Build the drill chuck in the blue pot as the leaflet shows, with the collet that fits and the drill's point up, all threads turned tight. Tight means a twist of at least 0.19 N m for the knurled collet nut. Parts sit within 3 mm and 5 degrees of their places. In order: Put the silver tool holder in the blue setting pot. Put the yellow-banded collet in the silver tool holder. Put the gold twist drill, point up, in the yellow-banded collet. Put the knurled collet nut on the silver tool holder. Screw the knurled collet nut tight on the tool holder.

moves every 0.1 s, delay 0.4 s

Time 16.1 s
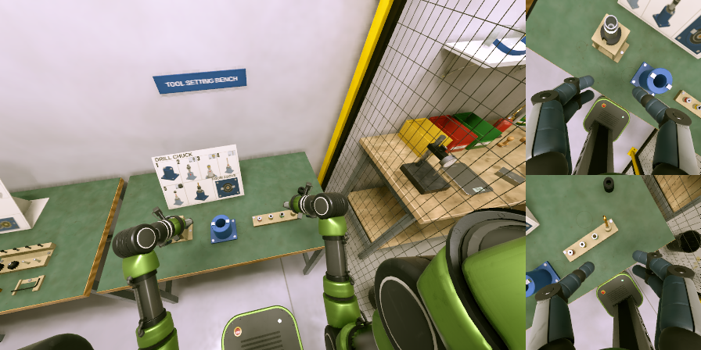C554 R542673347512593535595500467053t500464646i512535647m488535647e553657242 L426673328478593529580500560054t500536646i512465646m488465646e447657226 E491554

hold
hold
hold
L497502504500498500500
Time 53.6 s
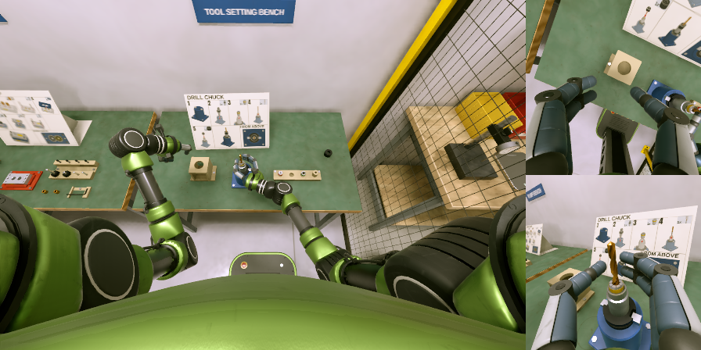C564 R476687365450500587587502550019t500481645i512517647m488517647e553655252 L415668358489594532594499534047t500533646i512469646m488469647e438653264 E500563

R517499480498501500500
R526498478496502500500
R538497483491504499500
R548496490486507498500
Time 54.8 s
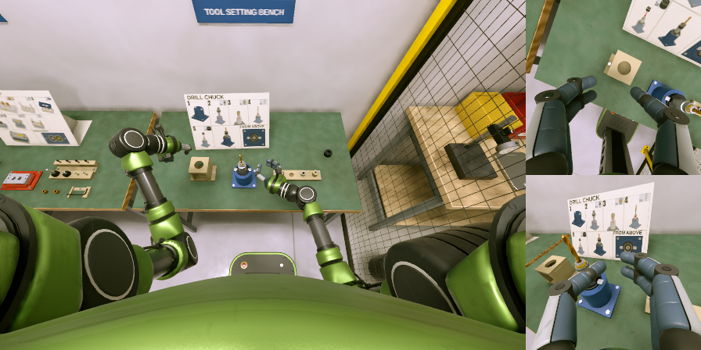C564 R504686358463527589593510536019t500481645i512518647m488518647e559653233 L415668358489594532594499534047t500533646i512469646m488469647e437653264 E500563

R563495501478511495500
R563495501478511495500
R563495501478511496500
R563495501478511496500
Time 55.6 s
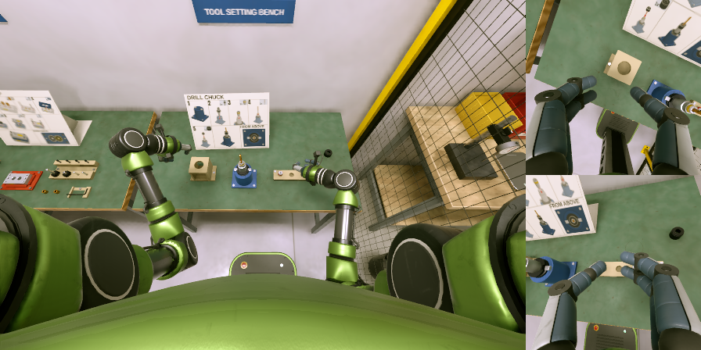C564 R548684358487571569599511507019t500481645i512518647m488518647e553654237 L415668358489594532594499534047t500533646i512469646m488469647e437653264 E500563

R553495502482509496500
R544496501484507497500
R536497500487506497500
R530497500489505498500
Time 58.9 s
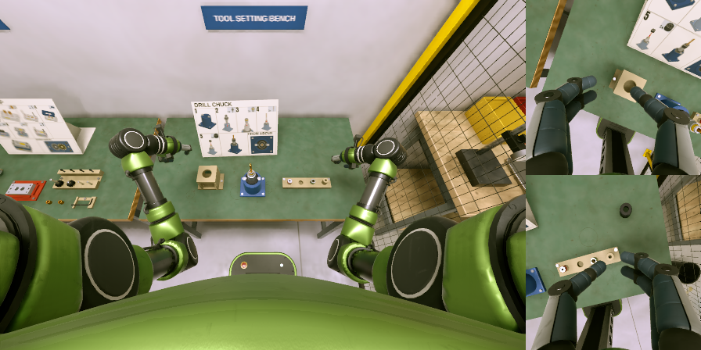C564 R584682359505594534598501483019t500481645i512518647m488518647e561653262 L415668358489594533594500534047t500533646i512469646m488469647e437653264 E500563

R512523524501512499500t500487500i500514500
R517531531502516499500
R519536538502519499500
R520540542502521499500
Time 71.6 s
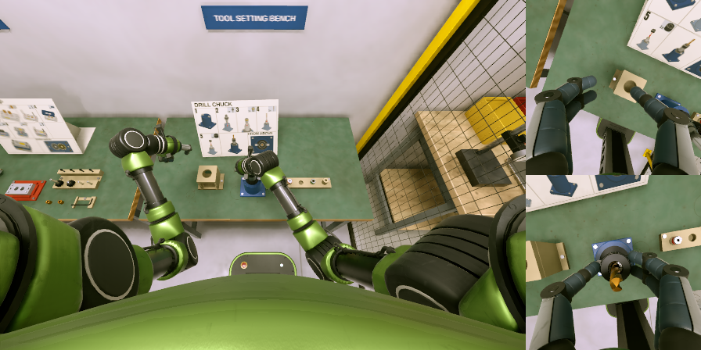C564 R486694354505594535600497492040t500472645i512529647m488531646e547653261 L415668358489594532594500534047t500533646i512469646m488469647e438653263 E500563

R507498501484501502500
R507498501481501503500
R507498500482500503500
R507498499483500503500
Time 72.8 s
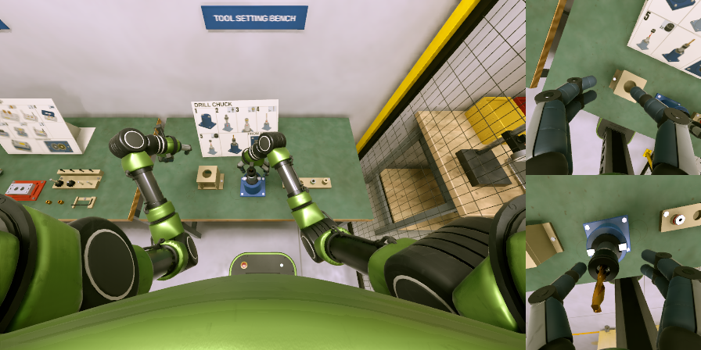C564 R491693353500600501600500492077t500452646i512547647m488547647e544650273 L415668358489594532594500534047t500533646i512469646m488469647e438653263 E500563

R525500507t500507500
R527500498500500500500t500508500
R525500488t500510500
R520500479
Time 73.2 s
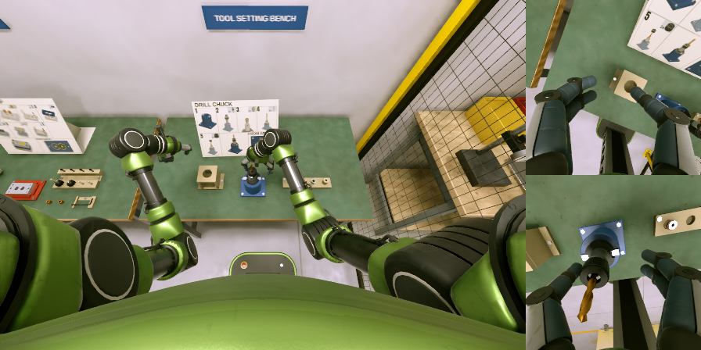C564 R496693357500600500600500492083t500447645i512547647m488547647e545650275 L415668358489594532594499534047t500533646i512469646m488469647e438653263 E500563

R512500472
R502500468
R491500473t500499501
R483500479t500496501
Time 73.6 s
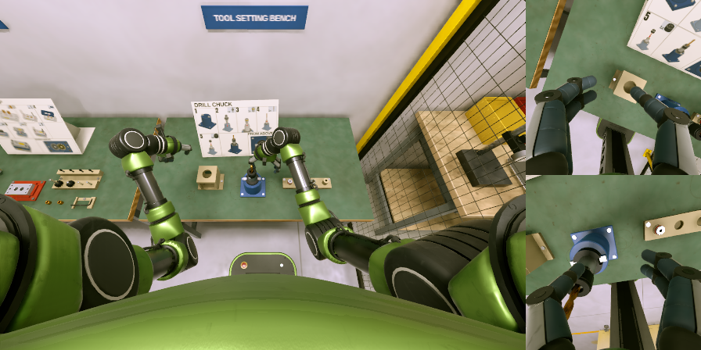C564 R503693357500600500600500490078t500451645i512547647m488547647e547650274 L415668357489594532594500534047t500533646i512469646m488469647e438653262 E500563

R478501488t500495501
R475501497t500492500
R476501506t500490500
R479501514t500489500
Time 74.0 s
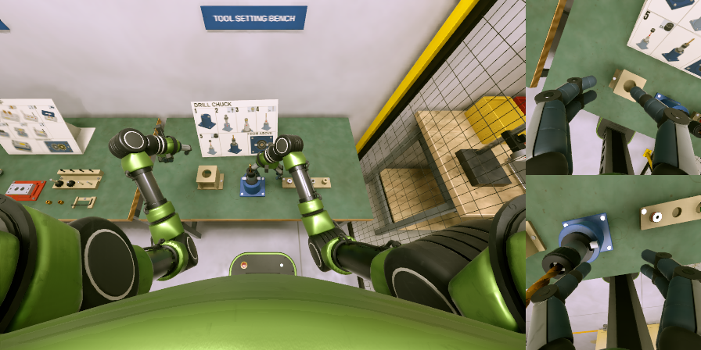C564 R503693350500600500600500491070t500460645i512547647m488547647e548652268 L415668358489594533594500534047t500533646i512469646m488469647e437653264 E500563

R485500521t500489500
R492499527t500491499
R502499527
R511499523t500501500
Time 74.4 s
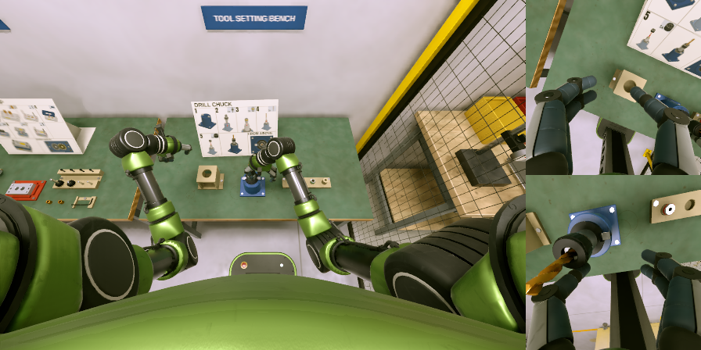C564 R496694348500600499600500493074t500455646i512547647m488547647e546652269 L415668359489594532594500534047t500533646i512469646m488469647e437653264 E500563

R518499515t500504500
R523499508t500505500
R525499499t500507501
R525499491t500509501
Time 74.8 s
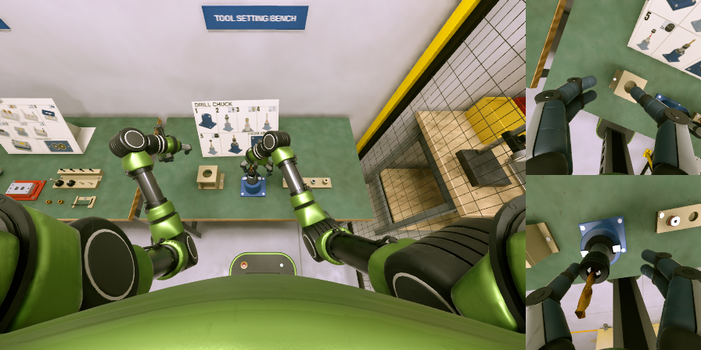C564 R494694355500600499600500492084t500445645i512547647m488547647e545650274 L415668358489594532594500534047t500533646i512469646m488469647e438653263 E500563

R521500483t500510501
R516501475t500512501
R506501468t500509500
R496501467
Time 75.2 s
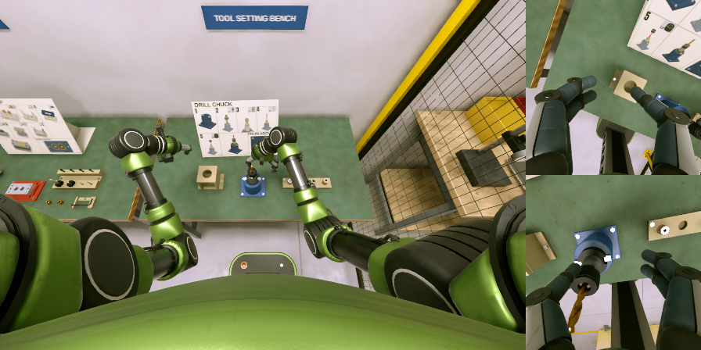C564 R501693359500600500600500491085t500444645i512547647m488547647e546650276 L415668358489594532594500534047t500533646i512469646m488469647e438653263 E500563

R485500474t500499500
R479500484t500496500
R476500495t500495500
R476500504t500492500
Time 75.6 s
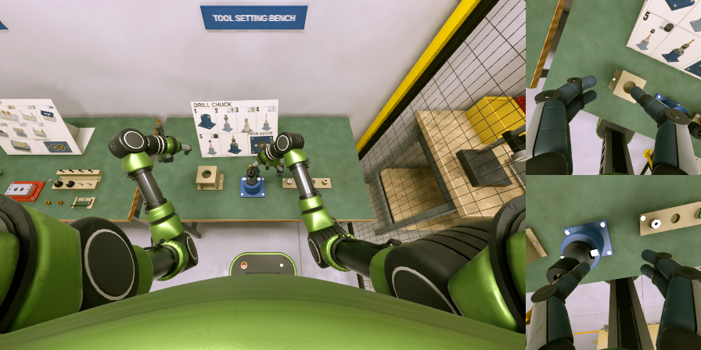C564 R505694352500600500600500490071t500458646i512547647m488547647e548652269 L415668357489594532594500534047t500533646i512469646m488469647e437653262 E500563

R478500512t500491500
R483500518t500490500
R490499525t500490500
R498499529
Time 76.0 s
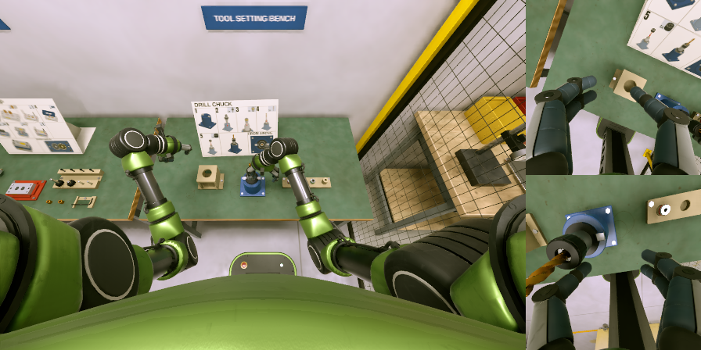C564 R499694348500600500600500492070t500460645i512547647m488547647e548653267 L415668359489594532594500534047t500533646i512469646m488469647e437653264 E500563

R508500525
R516500520t500503500
R522499511t500504500
R525499503t500506500
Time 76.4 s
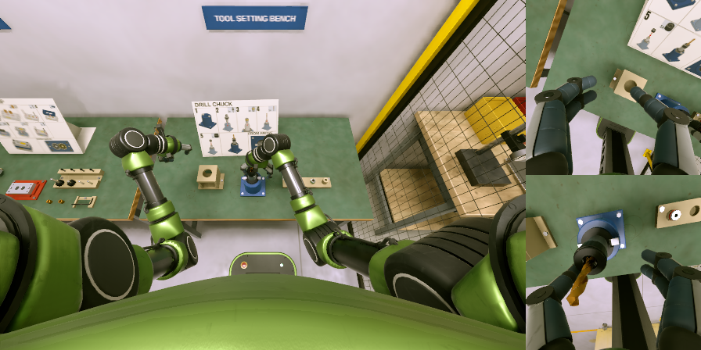C564 R494694353500600499600500493083t500447645i512547647m488547647e546651272 L415668359489594533594499534047t500533646i512469646m488469647e438653265 E500563

R525499493t500508501
R523500486t500509501
R518500478t500510501
R510501470t500510500
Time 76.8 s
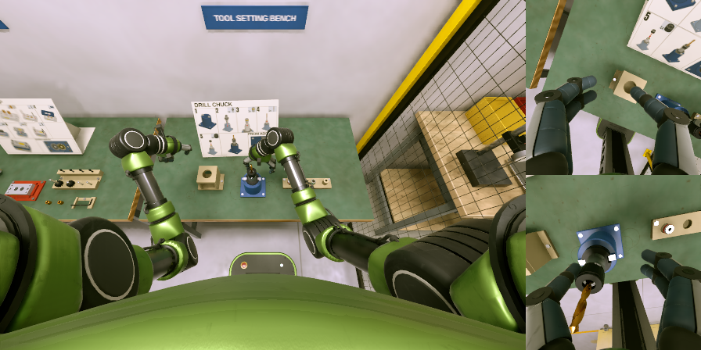C564 R499694358500600500600500492085t500445645i512547647m488547647e546650275 L415668358489594532594500534047t500533646i512469646m488469647e438653263 E500563

R500501466
R490499471
R481500480t500497500
R476500490t500495500
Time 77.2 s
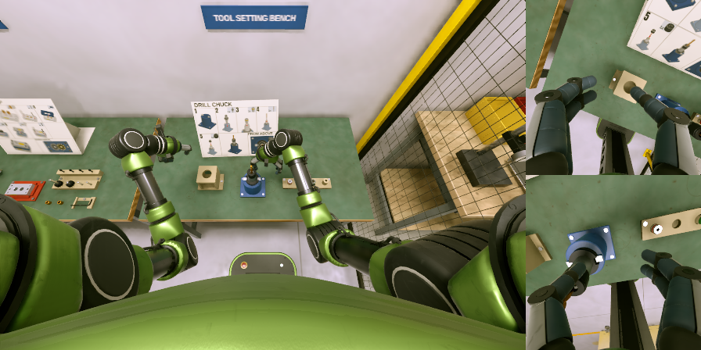C564 R505694355500600500599500490075t500454646i512547647m488547647e547651271 L415668357489594532594500534047t500533646i512469646m488469647e438653262 E500563

R475501500t500493501
R477501509t500491501
R482500516t500490500
R488500522t500492500
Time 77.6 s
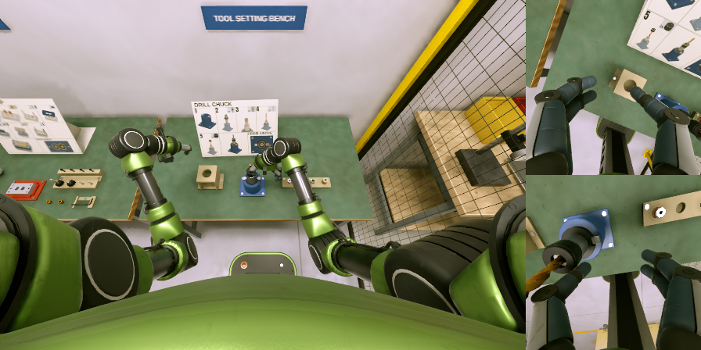C564 R502694348500600500600500491070t500460645i512547647m488547647e549653267 L415668358489594533594500534047t500533646i512469646m488469647e437653264 E500563

R496499526
R504499525
R513499521t500503500
R520499516t500505500
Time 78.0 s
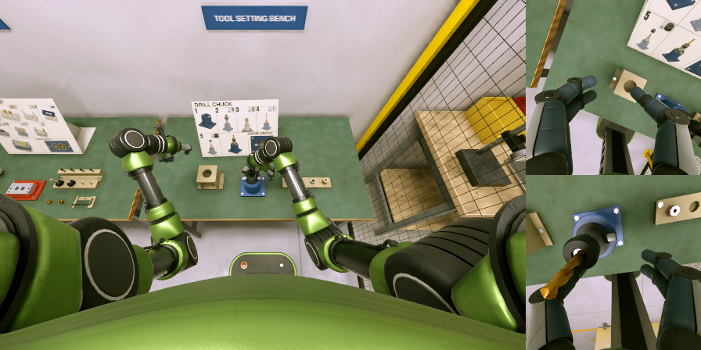C564 R495694350500600499600500493079t500450646i512547647m488547647e546652270 L415668359489594532594500534047t500533646i512469646m488469647e438653264 E500563

R525499516t500506500
R523499517t500508500
R502499512t500509500
R476499503
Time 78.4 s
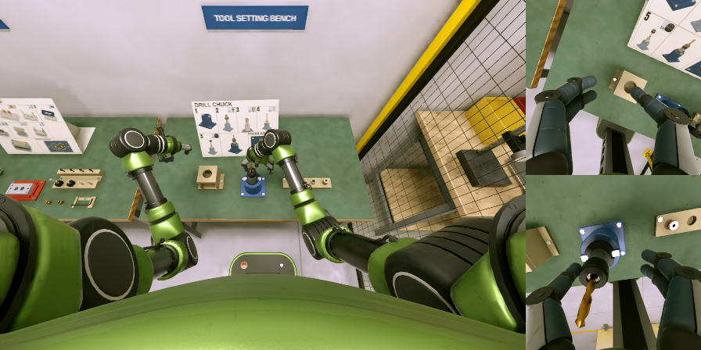C564 R496694357500600499600500492084t500445645i512547647m488547647e545650275 L415668358489594532594500534047t500533646i512469646m488469647e438653263 E500563

R460500484t500501500
R458501470t500499500
R471501471
R485500481
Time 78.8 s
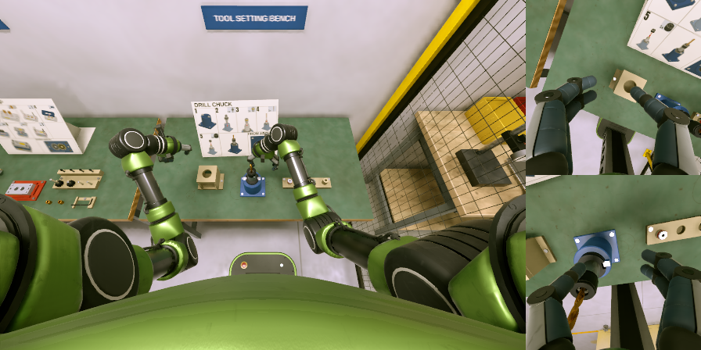C564 R499694362500600500600500492077t500453645i512547647m488547647e545649279 L415668358489594532594500534047t500533646i512469646m488469647e437653263 E500563

hold
hold
hold
hold
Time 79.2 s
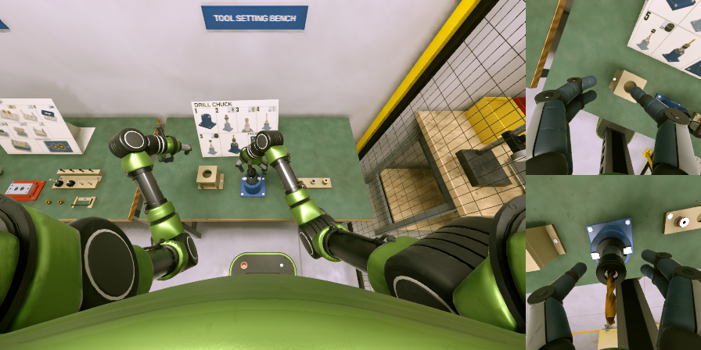C564 R487695354500600500600500492077t500452645i512547647m488547647e543650275 L415668358489594532594499534047t500533646i512469646m488469647e438653263 E500563

hold
R512498481
R524498466
R540498462
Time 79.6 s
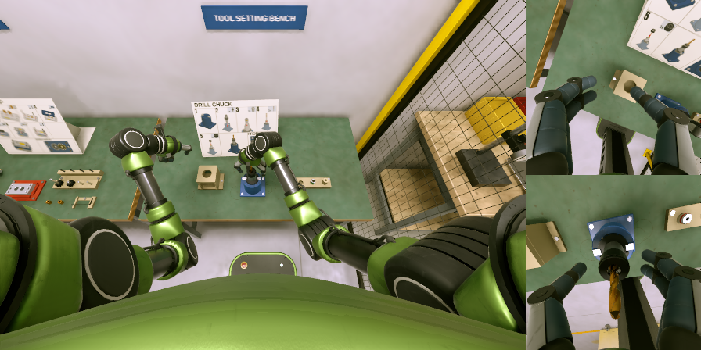C564 R487695354500600500600500492077t500452645i512547647m488547647e542650275 L415668358489594532594500534047t500533646i512469646m488469647e438653263 E500563

R549498474
R551499497
R544500517500500500500
R524500523
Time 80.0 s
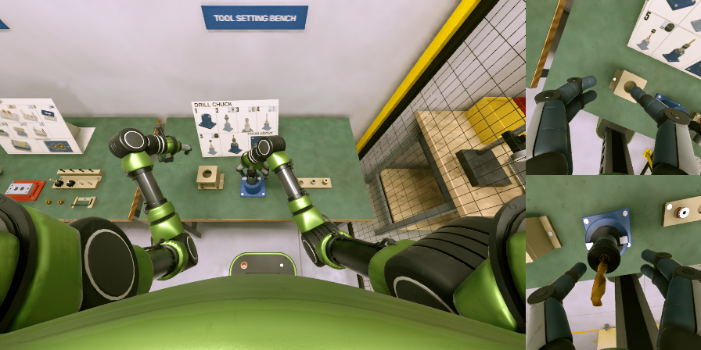C564 R491694348500600500600500492077t500452645i512547647m488547647e545651271 L415668358489594532594499534047t500533646i512469646m488469647e438653263 E500563

R502500517
R488500502
R482499491
R479499487t500497500
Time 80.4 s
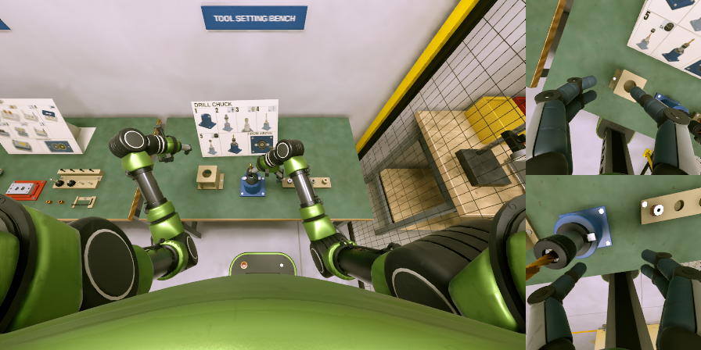C564 R506694348499600500600501492077t500452645i512547647m488547647e550653264 L415668358489594532594500534047t500533646i512469646m488469647e437653264 E500563

R476499490t500494500
R475500499t500492500
R475500508t500491500
R480500516t500491500
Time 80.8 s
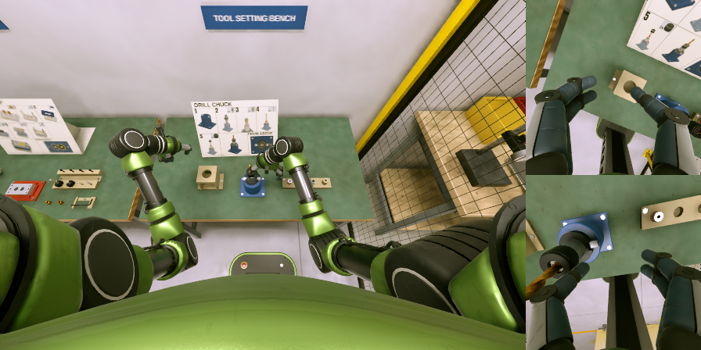C564 R503694349500600500600500492072t500457645i512547647m488547647e549653266 L415668358489594532594500534047t500533646i512469646m488469647e437653263 E500563

R487499523t500491500
R496499527
R504500524
R512499519t500503500
